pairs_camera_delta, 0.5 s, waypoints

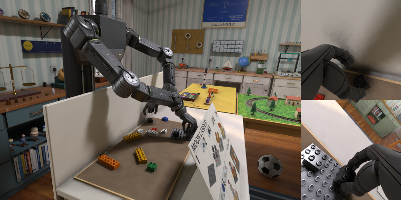R 209 175 1015, -3 96 27, 96 10 -25, 26, tips 10 18 104, 18 55 105, 6 57 106, -9 36 47, -18 35 43. L 0 84 1221, -13 84 52, 94 -6 33, 56, tips 12 -5 104, 20 -73 105, 5 -73 105, -8 -34 55, -18 -32 49. Base. Camera 481, 3 -96 -27

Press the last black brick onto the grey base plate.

R: position x=-1 y=+2 z=+2 rotation rx=-0.2 ry=+4.0 rz=+1.2 grip=-15 thumb thumb_x=+4 thumb_y=+29 thumb_z=-10 index index_x=-1 index_y=-16 index_z=-6 middle middle_x=-2 middle_y=-14 middle_z=-6 ring ring_x=+0 ring_y=+0 ring_z=+0 little little_x=+1 little_y=-1 little_z=+1 | L: position x=-3 y=+13 z=+4 grip=-12 thumb thumb_x=+0 thumb_y=-7 thumb_z=+0 index index_x=+0 index_y=+5 index_z=+0 middle middle_x=+0 middle_y=+5 middle_z=+0 ring ring_x=+0 ring_y=+0 ring_z=-1 little little_x=+0 little_y=+0 little_z=+0 | base forward=+0 left=+0 turn_left=+0.0
